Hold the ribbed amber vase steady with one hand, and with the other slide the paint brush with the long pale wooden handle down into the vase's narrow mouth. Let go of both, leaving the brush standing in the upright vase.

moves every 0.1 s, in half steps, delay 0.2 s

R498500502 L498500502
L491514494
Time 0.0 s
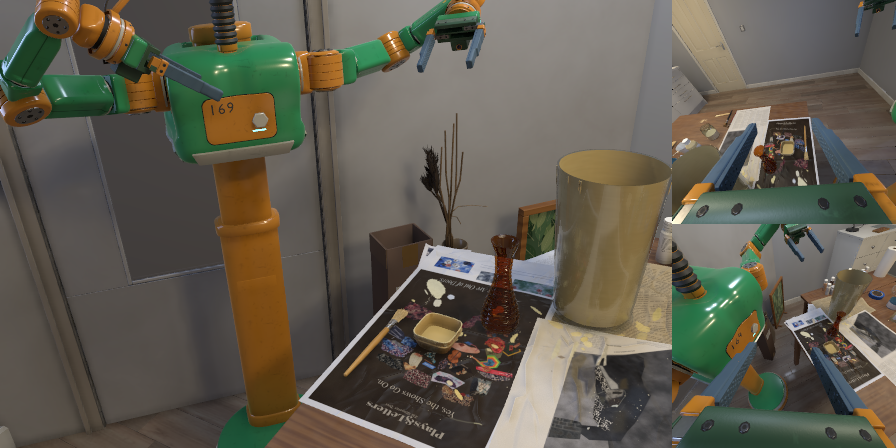C526 R450546482566557549552512416080e377544474 L549552519465542416410510542080e530554584

L483534482502500498500
L476554470507502497500
R496500501 L469570463509502498500
L467580456507502497500
L463586453509502498500
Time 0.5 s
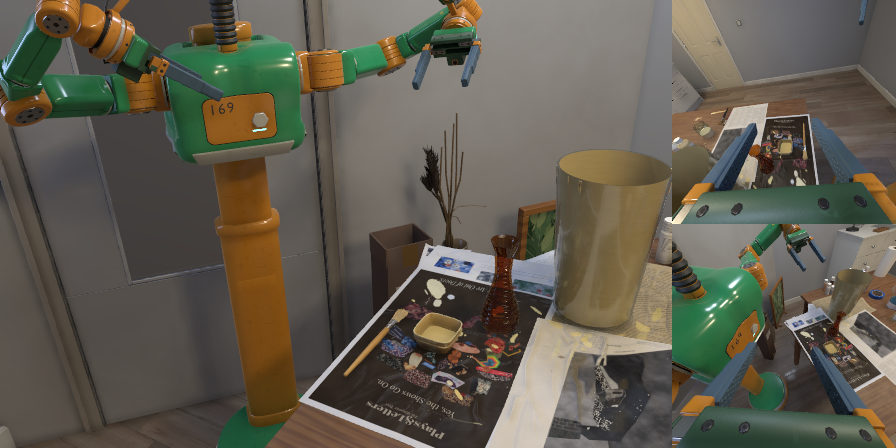C526 R451546482566557549552512416080e377544474 L546561514465545418410509543080e528557586

L461590453511502496500
L463592453509500496495
L464592451509502496500
L462592451511502496492
L462590451511502496500
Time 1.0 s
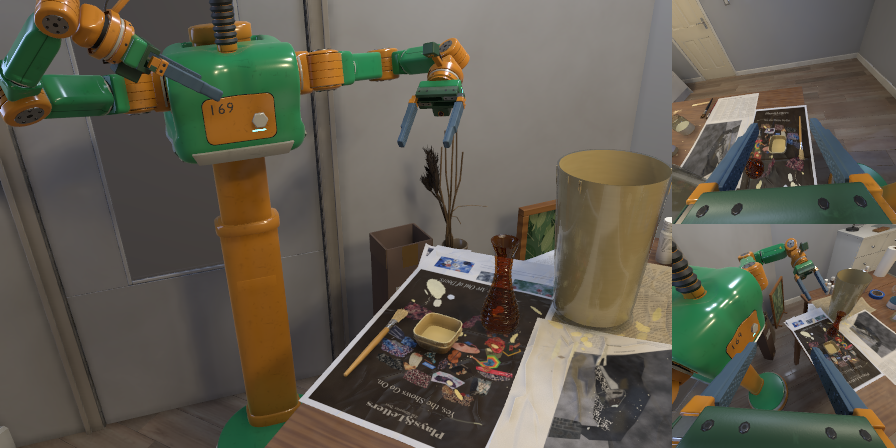C526 R450546482566557549552512416080e377544474 L536585500464551422411508545075e526562587

L464590451511502494492e536500467
L463592453513502495500
L463592453513502497492
L464592451513502495500
L465592453513502495492e558476396
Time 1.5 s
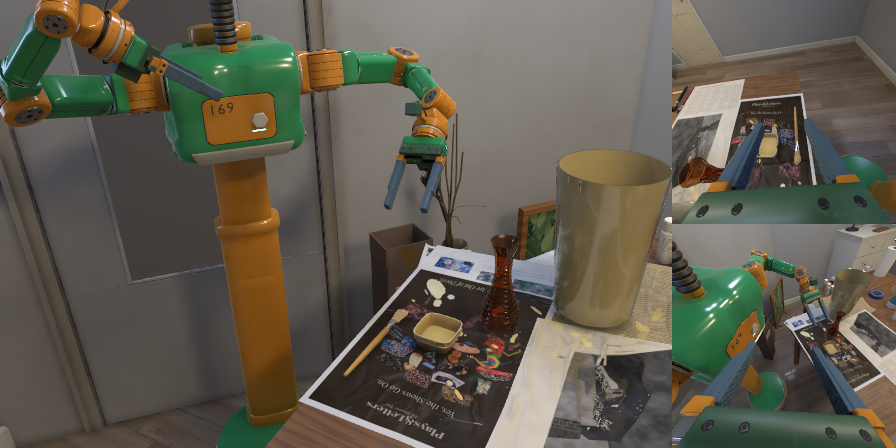C526 R450546482566557549552512415080e377544474 L526610486464560429413506549051e535562579

L467592454513502495500
L467592456516502493493
L468586460516502493500e511516384
L473578465515502495500e497526403
L479568473513502497500e488530424
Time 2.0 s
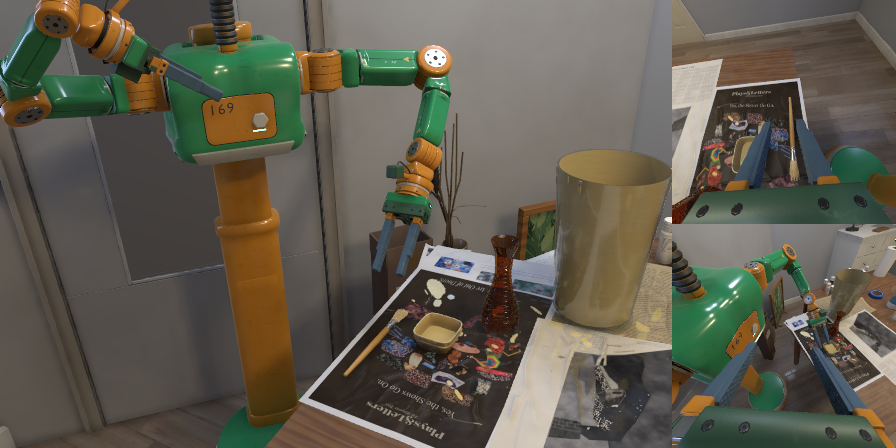C526 R450546482566557549552512415080e377544474 L517635473465570438415503552036e548558550

L486556481509502496500e486530442
L492536488507500495500e491526467
L497516495e497514487
Le501504496
hold
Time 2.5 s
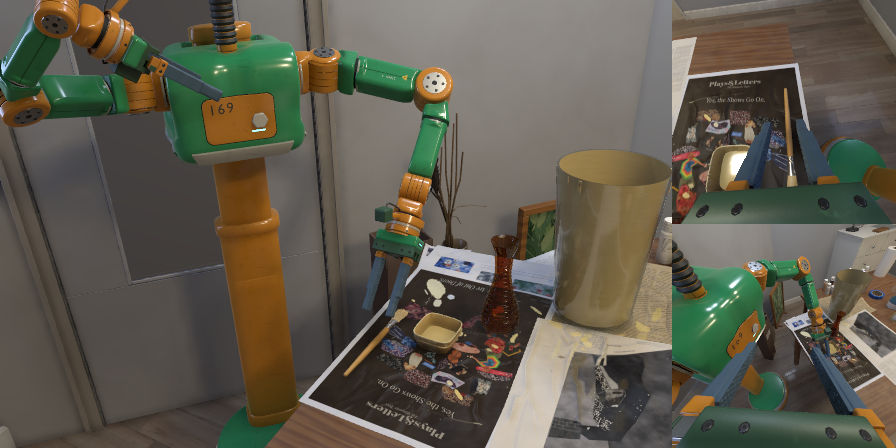C526 R450546482566557549552512416080e377544474 L512649467465576446416500554036e546565532

hold
hold
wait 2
R497500503 L497498503
R497500505
L497500503
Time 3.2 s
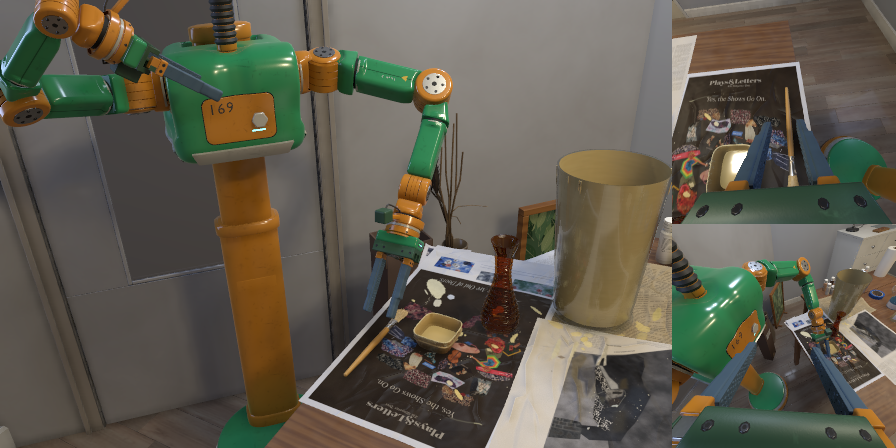C526 R450546482566557549552512416080e377544474 L513650467466577446416500554036e546566532

hold
hold
L490522498
L481544492500502500500
L480552487
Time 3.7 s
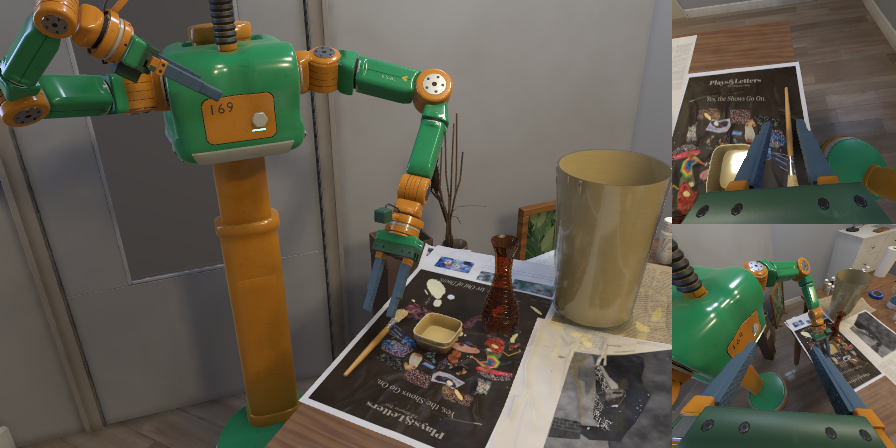C526 R450546482566557549552512416080e376544474 L512650467466577446415500553036e546566532

L482550488
L488542491
L492534492
L495524495e485514476
L497516497e489512485
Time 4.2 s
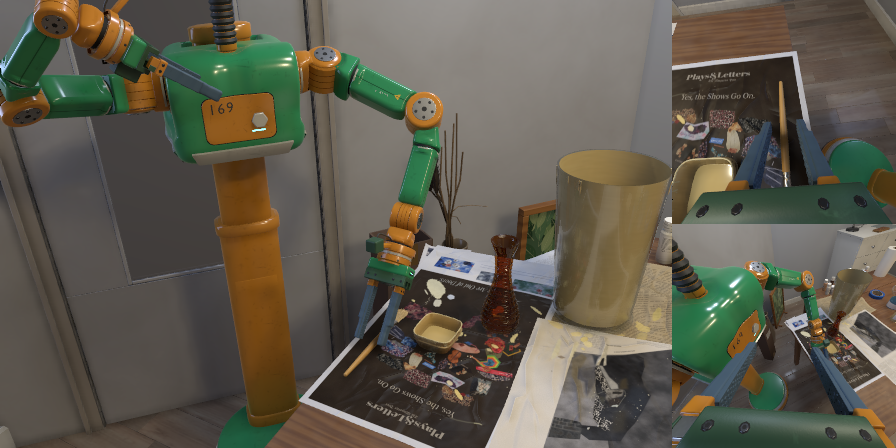C526 R450546482566557549552512416080e376544474 L508663464465577446416500554036e541575524

L498508500e493506492
Le495504495
hold
hold
hold
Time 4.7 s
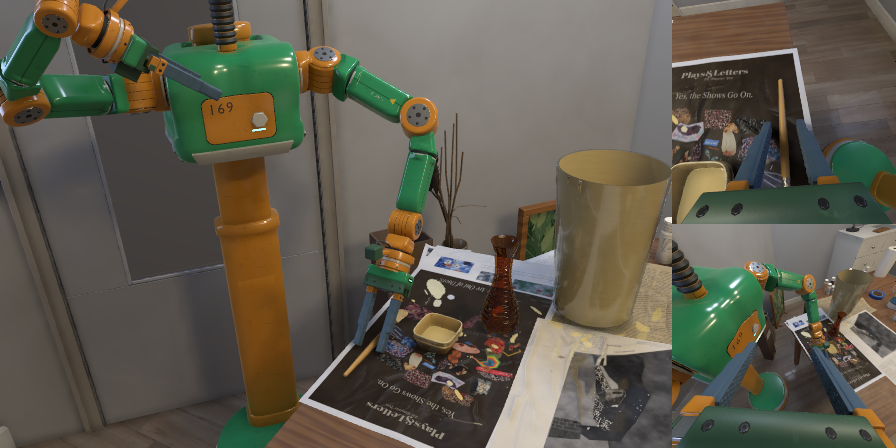C526 R450546482566557549552512416080e377544474 L507665463465576446416500554036e538576521

hold
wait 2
L498502500
R500502498498500498497 L498498500
R507516495493502494500
R515532495488502489497 L498498502498502500490
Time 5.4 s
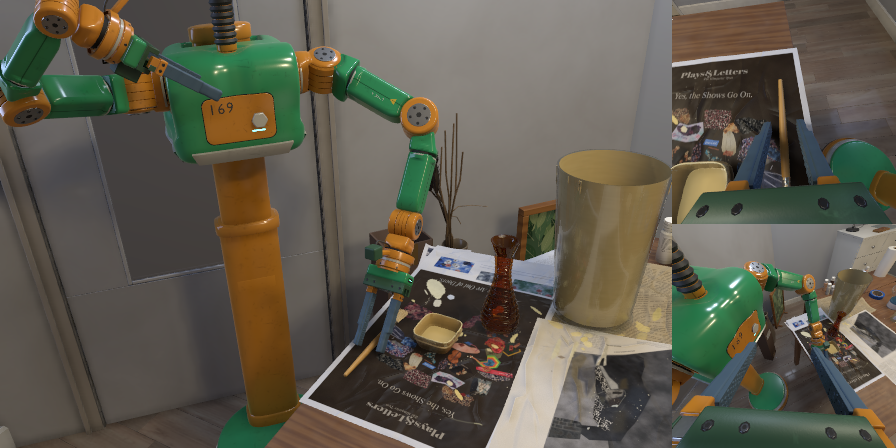C526 R450546482566557549552512416079e377544474 L507665463465577446416500554036e538576521

R524544493483504484500 L497496503498502500490
R529552490478506479497 L498494502500500500490
R532558486474506478500 L498478502500498500474
R534564485472506478497 L495458503502498500500
R536564487472508479500 L498438502504496501500
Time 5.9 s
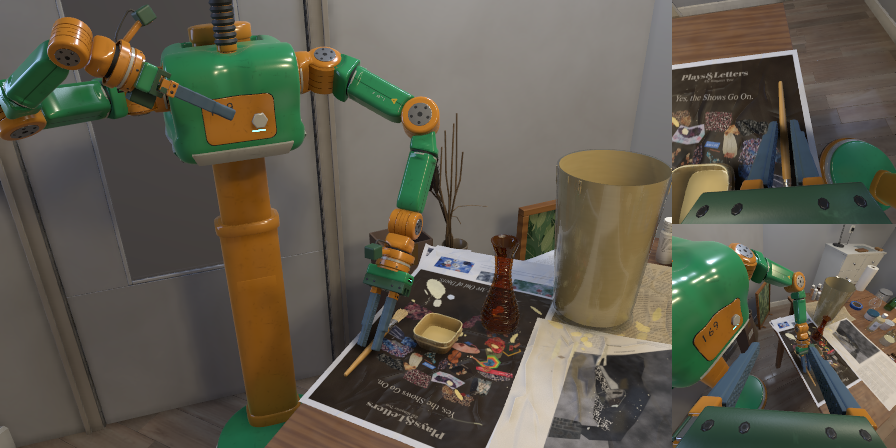C526 R456557479575553538550492413071e372550476 L507664463465577446416500555010e539576521

R538564488470508479497 L498422500506490499500
R535562489469508481500 L497412495513482497500
R533562489469510483497 L498410489517474498500
R533562489469510483500 L498418483519470498500
R535562491467512484497 L496428479519470498500
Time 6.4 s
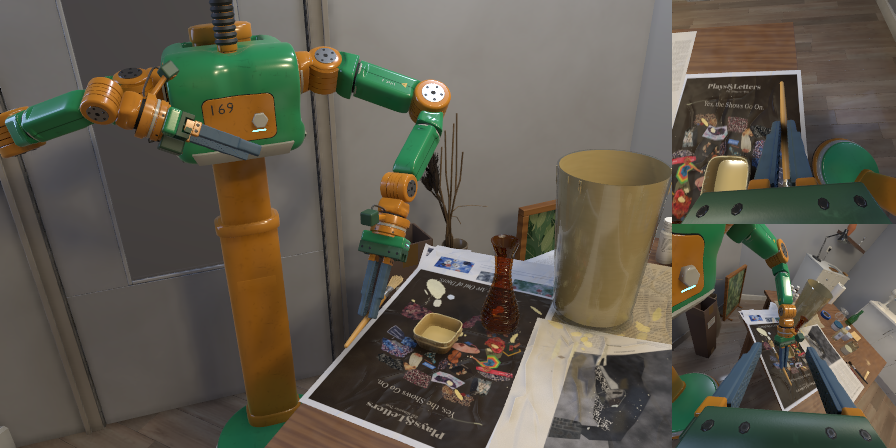C526 R467574475587545520539460417062e368559480 L507645462472581449411497545009e544571531

R532562493466512486500 L495442476517470496500
R532560495466512486497 L495454474515468495500
R533558499466512488500 L496464472513468495500
R534554501468510489497 L494474472513470495500
R536554504468510489500 L495482476511472494500
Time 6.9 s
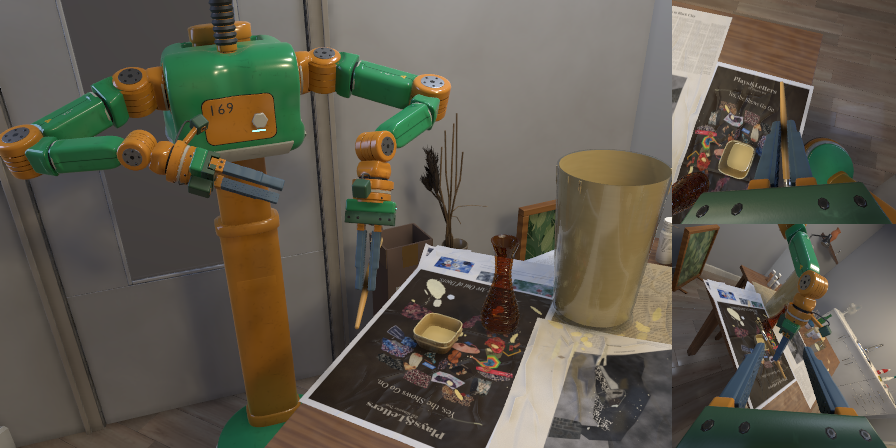C526 R476590473594534498523432431056e368568482 L507628455489590457402496517009e543566523

R536554506467514491497 L496488479509476496500
R536552506467514493500e539602572 L496494481507480497500
R533550507469514493497e545596592 L497498487505484497500
R529546508473512494500e546578598 L497498493
R525542508476512497497e546556590
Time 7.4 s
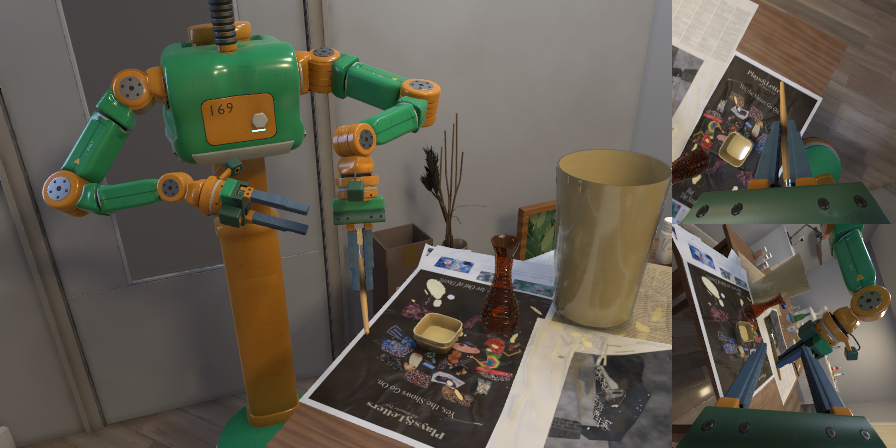C526 R486604474596521479509412452047e377592492 L506625449501594466400499494009e536565511

R523540507484508499500e540532562 L500500502498500500500
R521536509492504500500
R513522507
hold
hold
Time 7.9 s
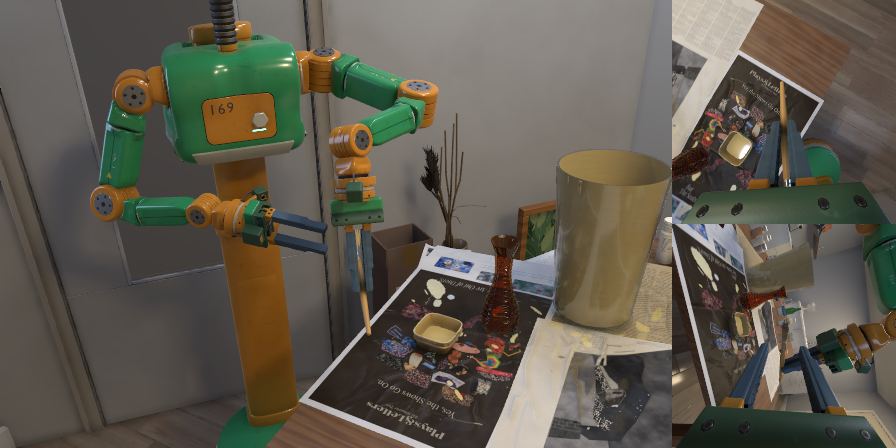C526 R492614475594514469503406466044e387605512 L506625448503594465400500492009e535565509

hold
R519502496498502500497
R541504491498504502493
R548506488e558514507
R546506488500502502497e554510504
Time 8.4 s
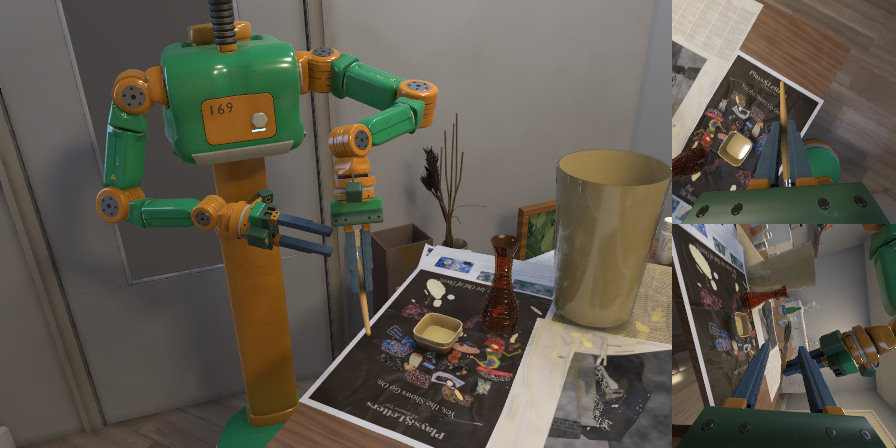C526 R496615474594514468503406467037e390606512 L506625448503594465400500492009e535565509

R539504488e548506498
R531504490e538502496
R515502497e521500498
R502500500e506500499
Re500500498
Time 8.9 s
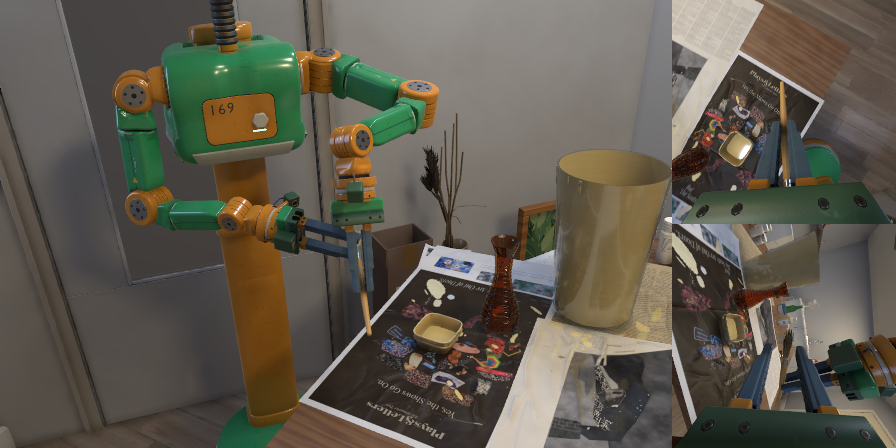C526 R506616471593515466503406467034e403609513 L506625448503594465400500492009e535565509

R498500502500500500495
hold
R498498502500500500471
hold
R498500502
